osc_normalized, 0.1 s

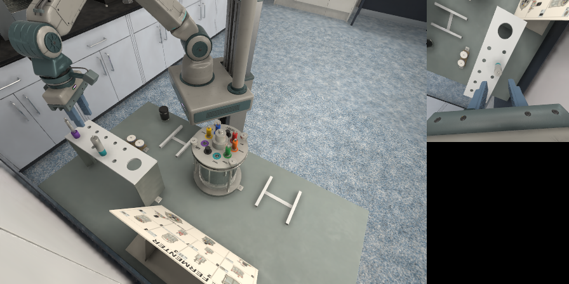R 508 289 386, -1 0 -100, 42 91 0, 39. Base. Camera 343 852 840, -26 -58 -77, -93 38 3

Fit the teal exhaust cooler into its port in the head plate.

[0.005, -0.003, -0.142, 0.000, 0.000, 0.000, 0.30, 0.000, 0.000, 0.000]
